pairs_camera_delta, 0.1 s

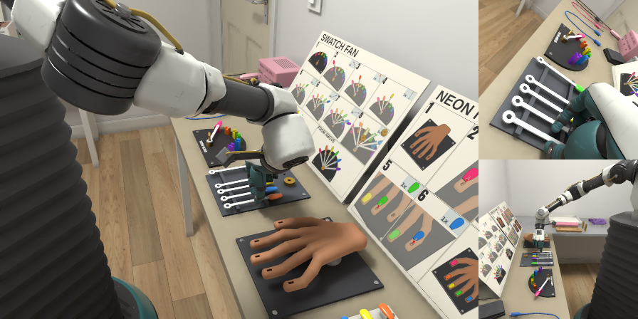R 36 73 789, -2 81 59, -25 -57 78, 4, tips 15 33 124, 16 61 125, 6 44 74, -10 41 66, -21 39 60. Base. Camera 1299, 0 -84 -54

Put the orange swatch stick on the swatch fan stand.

position x=-1 y=+9 z=+6 rotation rx=+0.0 ry=+0.0 rz=-0.1 grip=+1 thumb thumb_x=+0 thumb_y=+1 thumb_z=+0 index index_x=+0 index_y=+0 index_z=+0 middle middle_x=+0 middle_y=+0 middle_z=+0 ring ring_x=+0 ring_y=+0 ring_z=+0 little little_x=+0 little_y=+0 little_z=+0 | base forward=+0 left=+0 turn_left=+0.0
